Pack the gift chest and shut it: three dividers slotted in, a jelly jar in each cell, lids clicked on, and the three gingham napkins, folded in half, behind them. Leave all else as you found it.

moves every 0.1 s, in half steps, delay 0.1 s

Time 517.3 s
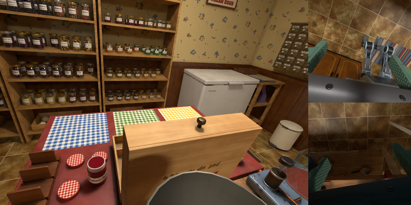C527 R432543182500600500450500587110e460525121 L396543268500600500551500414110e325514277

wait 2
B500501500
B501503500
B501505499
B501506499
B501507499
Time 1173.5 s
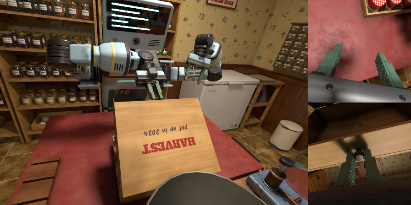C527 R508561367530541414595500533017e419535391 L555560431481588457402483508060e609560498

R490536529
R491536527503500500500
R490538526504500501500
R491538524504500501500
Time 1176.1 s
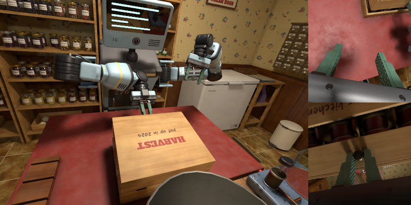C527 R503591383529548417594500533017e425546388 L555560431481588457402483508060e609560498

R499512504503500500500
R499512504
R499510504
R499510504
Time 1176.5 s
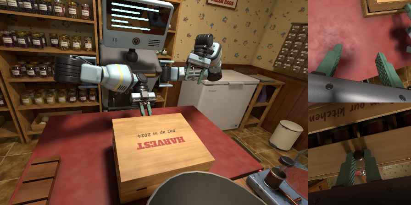C527 R503593384529549417595500533017e426547387 L555560431481588457402483508060e609560498

R499510504
R499510504501500501500
R499510504e504492504
R499510504e506484505 Le499496507
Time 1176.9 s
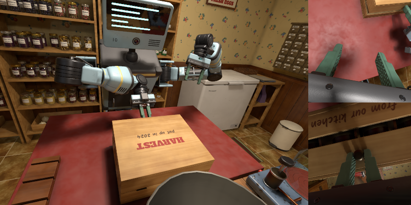C527 R503596384528549418594500533017e426549387 L555560431481588457402483508060e609560498

R499510504e506488505
R499510504e504490504
R499510504
R497508503
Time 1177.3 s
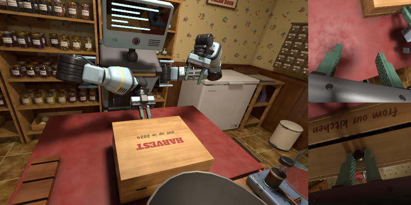C527 R503598384528549418594500533017e428546388 L555560431481588457402483508060e609559498

R499508501501500501500
R499508501
R499508501
R499506501
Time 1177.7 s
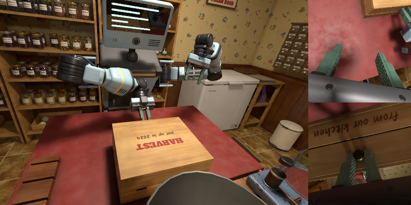C527 R502600385528549418594500533017e428547388 L555560431481588457402483508060e609559498

R499506501
R500500500
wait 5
R500500503503500500540
R500500503503500500540
R500500503500500500540
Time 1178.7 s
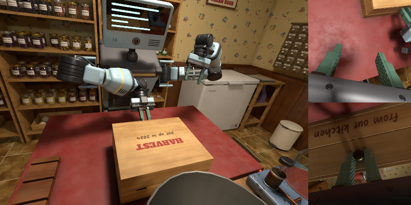C527 R502600385528550418594500533025e428547388 L555560431481588457402483508060e609559498

R500500500500500500537
hold
hold
hold
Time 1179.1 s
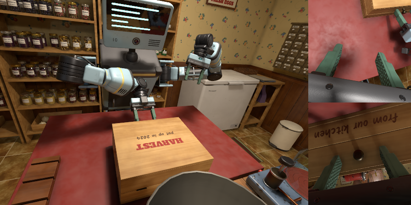C527 R502600385528550418594500533069e428547388 L555560431481588457402483508060e609559498

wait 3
R497498506
R495492514
R490482523501500501500
R481474532504500501500
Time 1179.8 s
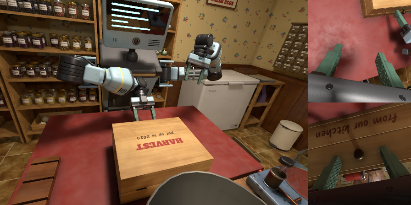C527 R502599386528550418594500533069e428546388 L555560431481588457402483508060e609559498

R473464532507500501500
R463456526514498502500
R454450517521496503500
R450448513524496503500
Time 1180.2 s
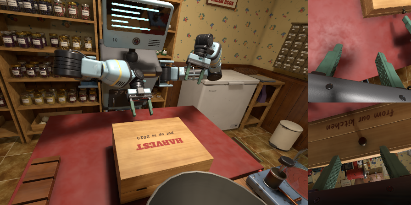C527 R495590393529557423594499534069e419540389 L555560431481588457402483508060e609559498

R451446512526494505500
R451446512524494506500
R450448513524496506500
R450448513524496503500
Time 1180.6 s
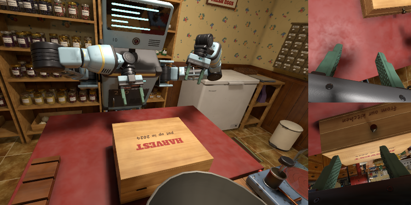C527 R484578396529571436593495537069e402537390 L555560431481588457402483508060e609559499

R454448512524496503500
R458452510521496503500
R465462508517496505500
R475474507513498504500e474492511
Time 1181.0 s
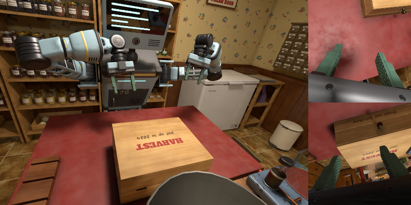C527 R475569399529581449592491539069e392536391 L555560431481588457402483508060e609559498

R486484503507500501500
R494494500
hold
R500500500
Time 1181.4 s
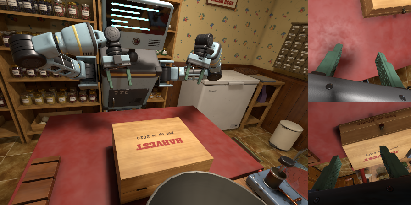C527 R471565400529584454591490539069e388536393 L555560431481588457402483508060e609559498

hold
hold
hold
hold
